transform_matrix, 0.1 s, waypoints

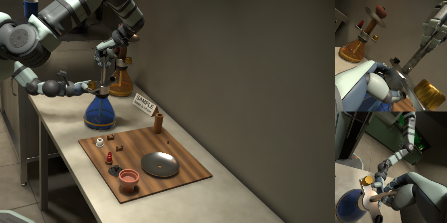R 463 -235 270, 0 0 -100, -25 97 0, 10, tips 12 24 104, 20 44 105, 6 48 106, -8 34 50. L 468 -235 156, -1 -100 0, -100 1 -1, 50, tips 13 -7 104, 18 -69 105, 4 -69 105, -10 -67 102. Base. Camera -751 -937 834, 84 28 -46, 39 -91 15
right matrix: -0.969 -0.246 0.002 0.463 -0.246 0.969 -0.003 -0.235 -0.001 -0.003 -1.000 0.270; gripper: 0.010; thumb: 0.012 0.024 0.104; index: 0.020 0.044 0.105; middle: 0.006 0.048 0.106; ring: -0.008 0.034 0.050
left matrix: -0.011 -1.000 -0.010 0.468 0.004 0.010 -1.000 -0.235 1.000 -0.011 0.004 0.156; gripper: 0.050; thumb: 0.013 -0.007 0.104; index: 0.018 -0.069 0.105; middle: 0.004 -0.069 0.105; ring: -0.010 -0.067 0.102
base: 0.000 0.000 0.000

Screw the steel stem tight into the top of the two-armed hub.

right matrix: -0.920 0.391 0.002 0.466 0.391 0.920 -0.002 -0.235 -0.002 -0.001 -1.000 0.268; gripper: 0.000; thumb: 0.015 0.044 0.098; index: 0.018 0.037 0.102; middle: 0.004 0.036 0.100; ring: -0.008 0.035 0.048
left matrix: -0.002 -1.000 -0.011 0.468 -0.009 0.011 -1.000 -0.235 1.000 -0.002 -0.009 0.150; gripper: 0.036; thumb: 0.014 -0.043 0.094; index: 0.016 -0.050 0.102; middle: 0.003 -0.058 0.102; ring: -0.010 -0.061 0.101
base: 0.000 0.000 0.001
